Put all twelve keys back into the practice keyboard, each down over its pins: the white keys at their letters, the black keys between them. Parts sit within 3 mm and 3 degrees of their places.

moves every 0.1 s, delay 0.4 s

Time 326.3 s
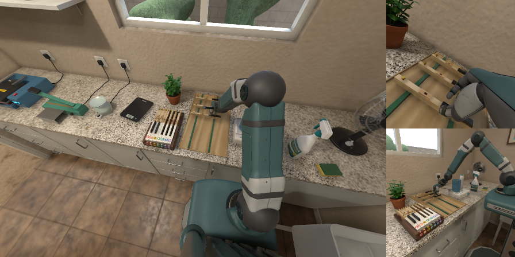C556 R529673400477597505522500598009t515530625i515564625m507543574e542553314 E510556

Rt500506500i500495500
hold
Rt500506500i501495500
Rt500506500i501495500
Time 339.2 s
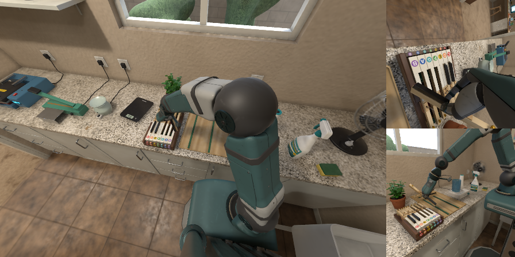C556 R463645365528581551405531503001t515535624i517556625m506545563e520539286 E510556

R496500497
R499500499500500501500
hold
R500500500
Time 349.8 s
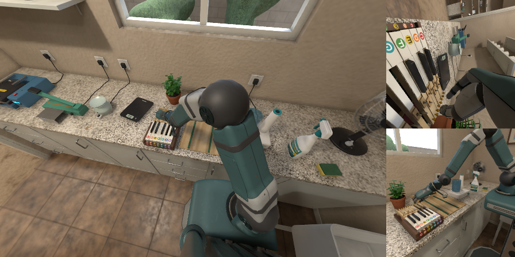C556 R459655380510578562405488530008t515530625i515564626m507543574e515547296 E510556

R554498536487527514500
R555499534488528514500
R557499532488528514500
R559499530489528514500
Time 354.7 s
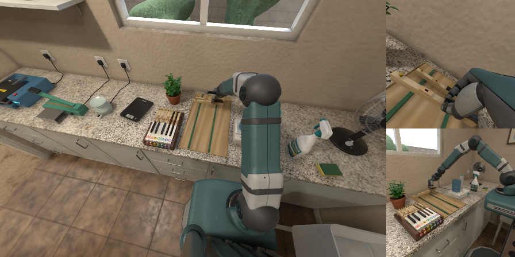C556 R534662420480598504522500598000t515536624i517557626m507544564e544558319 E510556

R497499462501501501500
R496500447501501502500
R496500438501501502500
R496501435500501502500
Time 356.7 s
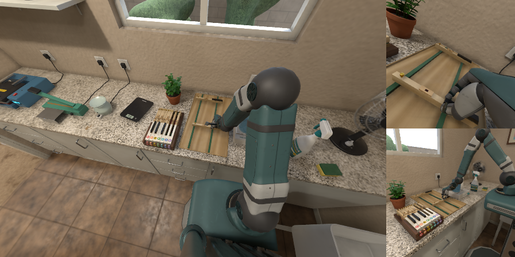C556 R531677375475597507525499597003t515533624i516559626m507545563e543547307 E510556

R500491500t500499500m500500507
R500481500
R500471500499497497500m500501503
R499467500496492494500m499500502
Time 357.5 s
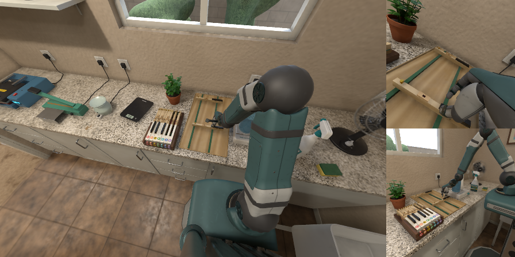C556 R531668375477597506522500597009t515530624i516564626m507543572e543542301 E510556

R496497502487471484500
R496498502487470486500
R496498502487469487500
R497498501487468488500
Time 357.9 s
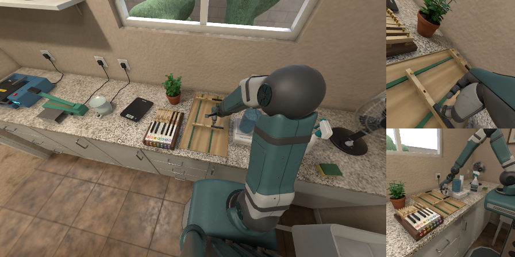C556 R531662375500599488492512599009t515530624i516564626m507543574e543539296 E510556

R497498500487467490500
R497498499487467491500
R497498500487467493500
R498497500486467494500
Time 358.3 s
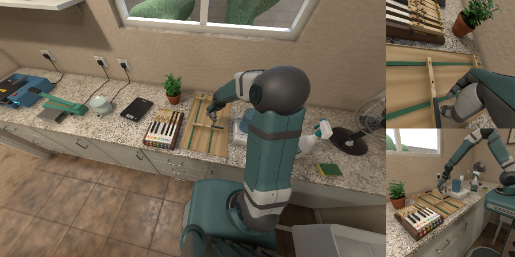C556 R531661375528593476456535583009t515530624i516564626m507543574e541542300 E510556

R499498499486467495500
R499498499486467497500
R499497498486467498500
R499497499485468500500
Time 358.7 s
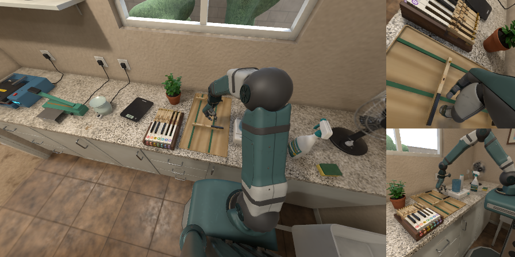C556 R531660375550584478430554547009t515530624i516564626m507543574e538546306 E510556

R500497499485468501500
R500497499485468503500
R500497499485469504500
R500497499484470506500
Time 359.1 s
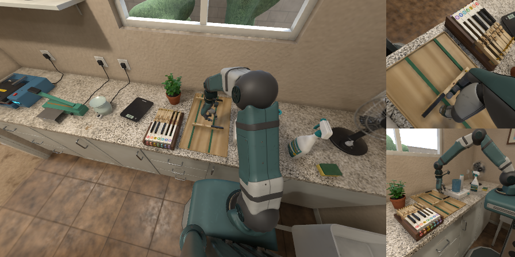C556 R530658375562578489421562499009t515530624i516564626m507543574e536551311 E510556

R501496499483471507500
R501496500483472508500
R501496500483472510500
R501497500483473512500
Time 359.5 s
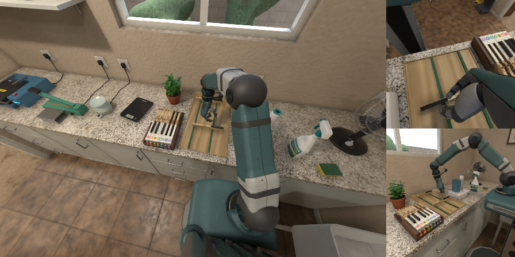C556 R531657375560580500430553452009t515530624i516564626m507543574e534556316 E510556

R501498500483475513500
R500501501484477513500
R500511501487482511500
R500521500490488508500
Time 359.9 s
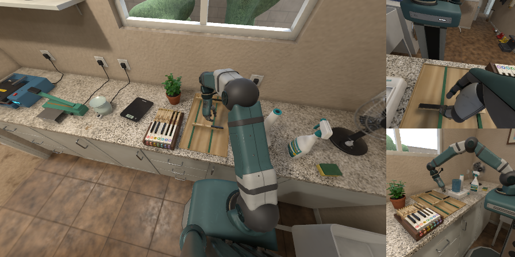C556 R531655375549587502452529417009t515530624i516564626m507543574e533563321 E510556

R500525500495493505500
R500522500498497502500
R500513499
hold
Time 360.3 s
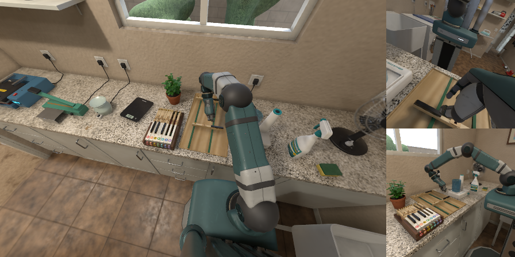C556 R531658375533594495476504403009t515530624i516564626m507543574e532571326 E510556

hold
hold
R499504500
R499509500500501499500
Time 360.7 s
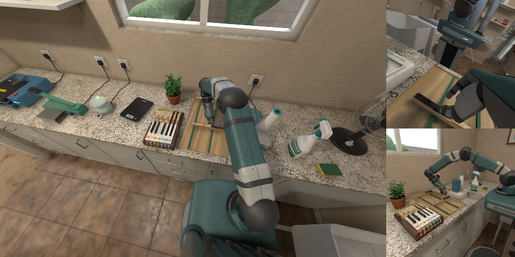C556 R531666375531595493480500402009t515530624i516564626m507543574e532577329 E510556

R499516499
R499519499500501499500
R499519499
R500517500
R500512500
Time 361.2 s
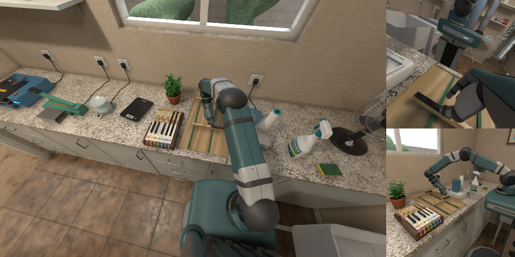C556 R530667375531595493480500402009t515530624i516564626m507543574e532578330 E510556

R500507500
R500503500
hold
hold
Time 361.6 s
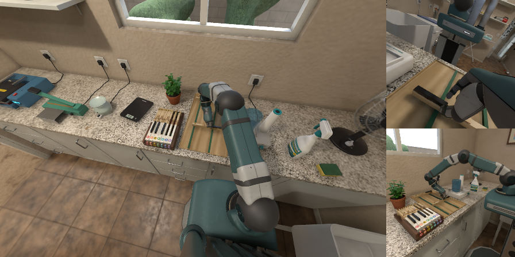C556 R530675375532594493479500402009t515530624i516564626m507543574e531582332 E510556

Rt500504500i500494500
hold
Rt500504500i500494500
Rt500504500i501494500
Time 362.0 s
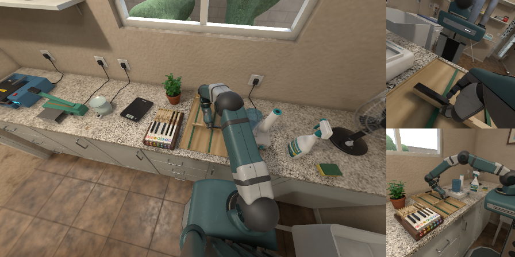C556 R530677375532594493479500402009t515530624i516564626m507543574e531583332 E510556

Ri501494500
Rt500500499i500497499
Rt501504498i501494497
Rt501509497i502491496m500500497
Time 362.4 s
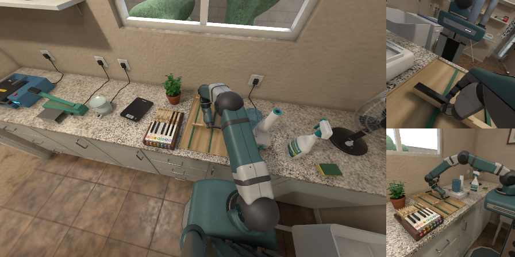C556 R530677375532594493479500402002t515533624i516558626m507543574e531583332 E510556

R500498500t501511497i502491496
R500490500m500500497
R500480500i501491497m500500497
R500465500m500500497
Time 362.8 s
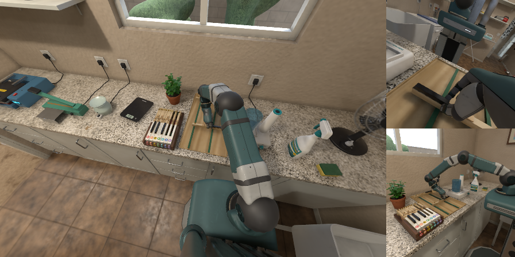C556 R530677375532594493479500402001t515533624i516555625m507543574e531583332 E510556

R500455500m500500497
R500458500
R500471499m500500497
R500485500
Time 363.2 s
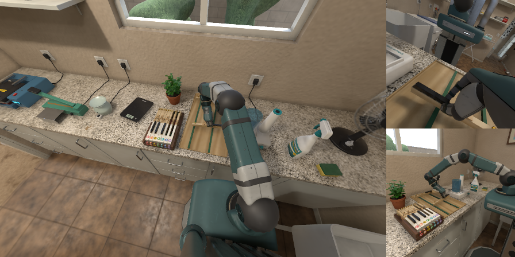C556 R530672375532594493479500402000t515535624i516556625m507543570e531581331 E510556

hold
Rm500501498
hold
R499500499500501499500
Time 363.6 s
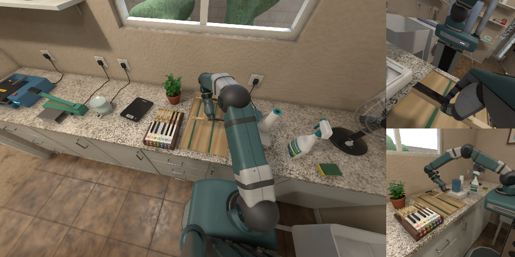C556 R530657375532594494479500402000t515534624i516556625m507543566e532573327 E510556

R494499499504502498500m500501498
R487498499509503497500
R476496498516506495500
R467494497523510494500
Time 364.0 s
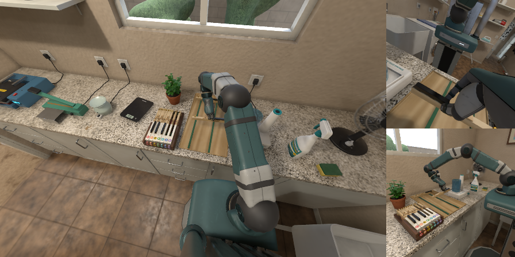C556 R530656375532594493479500402001t515534624i516556625m507544564e532572327 E510556

R460493496527514495500
R458492494528516498500
R458493493528517501500
R459493492527518505500
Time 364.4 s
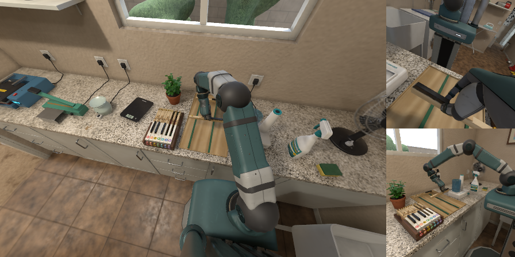C556 R523655375538592506473518405001t515534624i516556625m507545563e529567323 E510556

R460493491526519508500
R459492490525520512500
R458492488523520515500
R458492485521519518500
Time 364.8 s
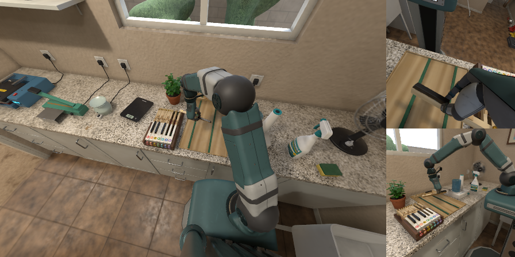C556 R505652373545584532454552428001t515535624i516556625m507545562e524553310 E510556

R457492483519518521500
R457492482517518523500
R457492480514518526500t502509498
R458493478512516528500
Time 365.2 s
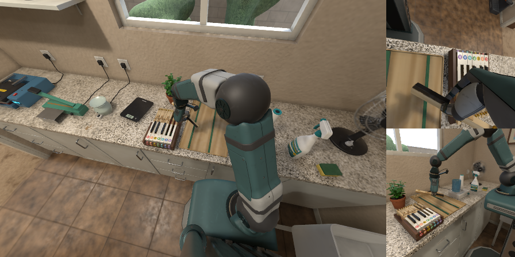C556 R488649369542578547428560465001t515535624i516556625m507545562e523543296 E510556

R460493477510514529500
R465493478507512529500
R473495483504508523500
R482497488502504515500
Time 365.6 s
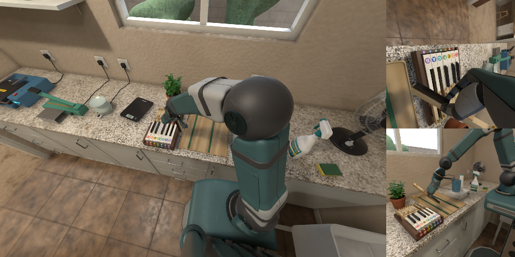C556 R470645362529578555407536498001t515534624i516556625m507545562e524537284 E510556

R491499494501502508500
R497499497
R499500499
hold
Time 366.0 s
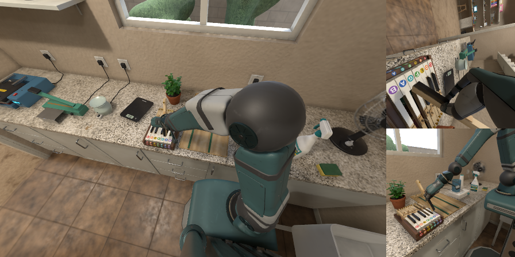C556 R457643355509580559401500514001t516535624i516556625m507545562e524535279 E510556

hold
hold
R500503500501499499500
R501508501
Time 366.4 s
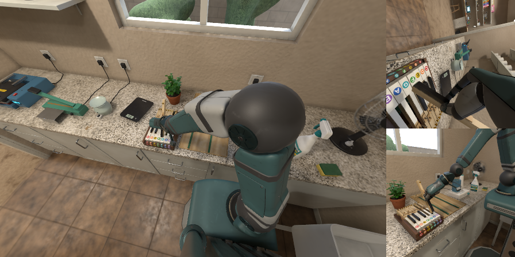C556 R455643354506580560401496515001t516535624i516556625m507545562e523535278 E510556

R501515504501499498500
R501520508502499498500
R502521514504499498500
R503520519505499499500
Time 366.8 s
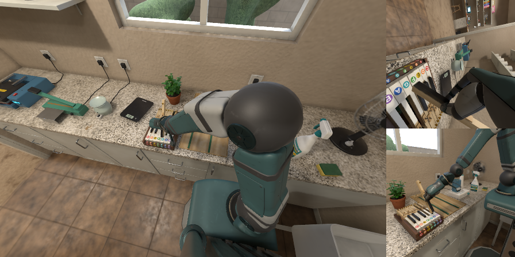C556 R455644354506580560401496514001t516535624i516556625m507545562e523535279 E510556

R504519521506500499500
R504520521506500499500
R503519520505500499500
R503519517504500499500
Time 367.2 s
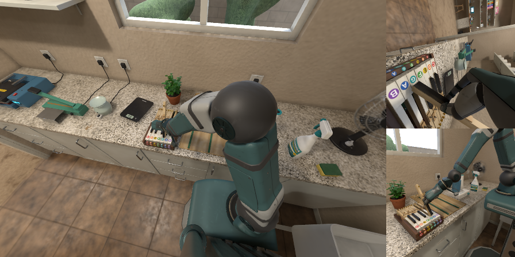C556 R456651358507577563401498513001t515535624i516556625m507545562e519538284 E510556

R502515511503500500500
R501510506502500500500t501510497i501491497
R501502503
R502497503
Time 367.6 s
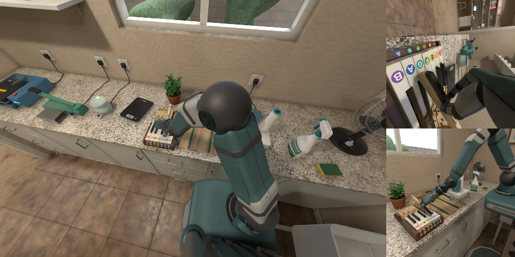C556 R457659367508572569401499513001t516534624i516556625m507545562e514545292 E510556

R502494504499502501500
R503493506498502501500
R503495507498503500500
R503497506498502500500
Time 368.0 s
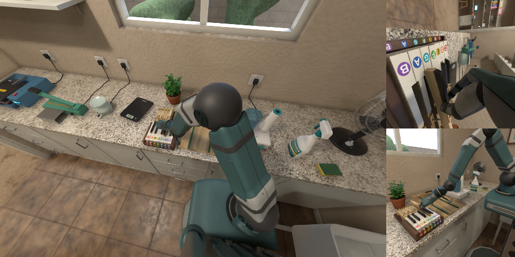C556 R458663370508571570401499513001t516534624i516556625m507545562e512548296 E510556

hold
hold
hold
R501500500502500501500
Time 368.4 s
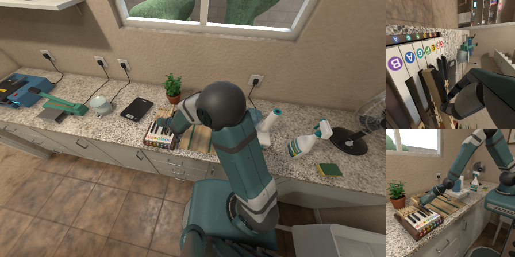C556 R459660372510572568401498516001t516534624i516556625m507545562e513547296 E510556

R501500499504499502500
R501503499
R500505499
R500504500
R500502500
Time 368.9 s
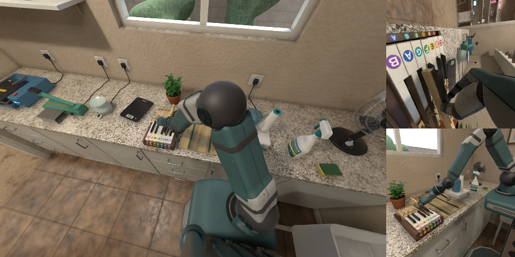C556 R459660372510572568401498517001t516534624i516556625m507545562e513547296 E510556

R499500501
R498500501
hold
hold
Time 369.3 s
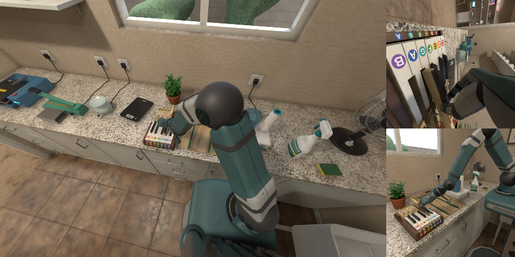C556 R459662372509571570401496516001t516534624i516556625m507545562e513548297 E510556

R503500499
R505500499501500500500
hold
hold
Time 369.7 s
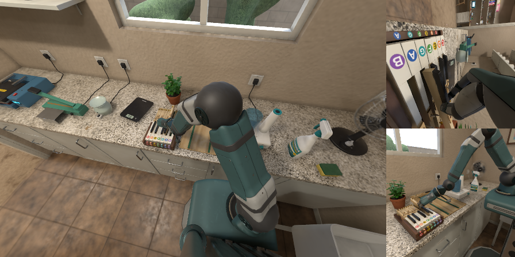C556 R458662372509571570401496516001t516534624i516556625m507545562e512548297 E510556

R499501500
R498502500
hold
hold
